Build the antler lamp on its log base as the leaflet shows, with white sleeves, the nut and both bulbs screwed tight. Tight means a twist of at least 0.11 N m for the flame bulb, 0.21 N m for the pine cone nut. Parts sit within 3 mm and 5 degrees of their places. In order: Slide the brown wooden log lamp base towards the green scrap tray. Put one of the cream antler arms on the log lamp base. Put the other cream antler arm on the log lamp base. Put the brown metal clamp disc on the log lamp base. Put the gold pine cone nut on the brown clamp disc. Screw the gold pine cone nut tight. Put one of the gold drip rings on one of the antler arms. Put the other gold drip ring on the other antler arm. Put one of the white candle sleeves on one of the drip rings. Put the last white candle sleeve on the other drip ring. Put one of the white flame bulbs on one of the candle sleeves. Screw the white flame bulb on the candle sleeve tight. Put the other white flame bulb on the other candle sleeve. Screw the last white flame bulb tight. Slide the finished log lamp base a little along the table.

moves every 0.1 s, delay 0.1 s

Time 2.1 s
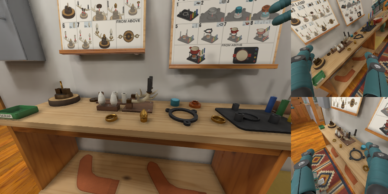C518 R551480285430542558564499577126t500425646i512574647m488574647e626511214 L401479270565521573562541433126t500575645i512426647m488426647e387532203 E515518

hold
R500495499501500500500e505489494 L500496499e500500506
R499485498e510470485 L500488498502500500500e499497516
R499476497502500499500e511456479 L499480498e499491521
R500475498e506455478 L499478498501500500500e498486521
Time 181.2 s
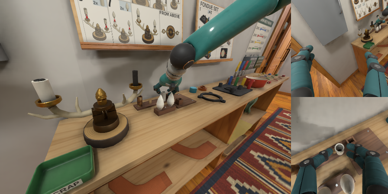C525 R528549364496574567600500506034t500474645i512525646m488525646e588459312 L399480184495520598591541497126t500575645i512426647m488426647e427538136 E471525

R499505504t500499500
R500502502
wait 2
Rt500503500i500496500m500496500
Rt500504500i500495500
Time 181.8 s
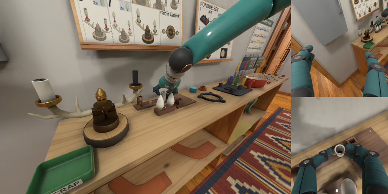C525 R527551366496574567600500506034t500474645i512525646m488524646e587461313 L399480184495520598591541497126t500575645i512426647m488426647e427538136 E471525

Rt500504500m500496500
Rt500504500i500495500m500496500
Rt500504500i500495500m500496500
Rt500504500i500495500m500496500
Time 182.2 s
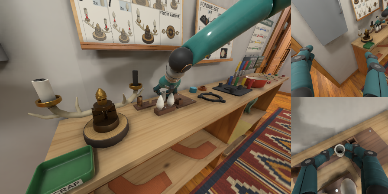C525 R528551365496574567600500506025t500478645i512520646m488520646e587461313 L399480184495520598591541497126t500575645i512426647m488426647e427538136 E471525

Rt500499500i500498500m500496500
Rt500501500m500499500
Rt500504499i500497499m500498499
Rt500508497i500494498m500496498
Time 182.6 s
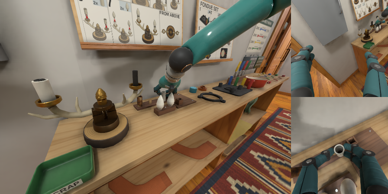C525 R528551365496574567600500506021t500479646i512518647m488517647e587461313 L399480184495520598591541497126t500575645i512426647m488426647e427538136 E471525

Rt500509497i500493498m500494498
hold
Ri500493498
hold
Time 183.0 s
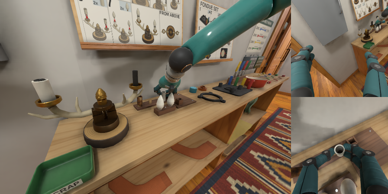C525 R528551365496574567600500506019t500481645i512517647m488517646e587461313 L399480184495520598591541497126t500575645i512426647m488426647e427538136 E471525

hold
R500498500
R500494500e499493499
R500485500
R499477499
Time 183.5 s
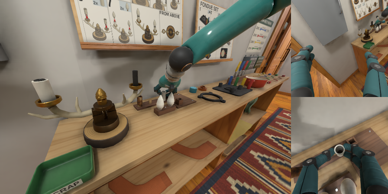C525 R528550365496574567600500506019t500481645i512517647m488517646e587460313 L399480184495520598591541497126t500575645i512426647m488426647e427538136 E471525

R495470492501502500500
R489464485503503500500
R479462475505503500500
R470463468506504500500e477484503
